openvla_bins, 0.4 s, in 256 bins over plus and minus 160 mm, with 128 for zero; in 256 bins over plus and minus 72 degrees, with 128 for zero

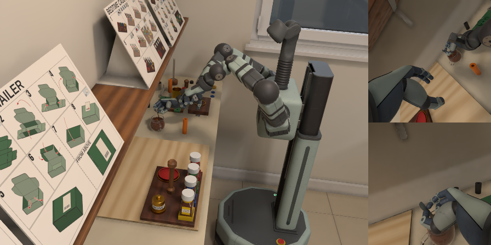R -131 -47 1799, -61 68 -40, -75 -35 56, 1, tips 15 28 91, 16 46 91, 6 37 54, -9 36 48. L 30 -69 1638, -6 86 50, 99 12 -9, 46, tips 13 -10 104, 20 -69 106, 5 -69 105, -9 -34 55. Base. Camera 977, 6 -86 -51

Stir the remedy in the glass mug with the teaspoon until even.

126 129 127 128 128 128 0 128 128 128 128 128 128 128 128 128 128 128 128 128 128 128 128 128 128 148 128 128 128 128 128 128 128 128 128 128 128 128 128 128 128
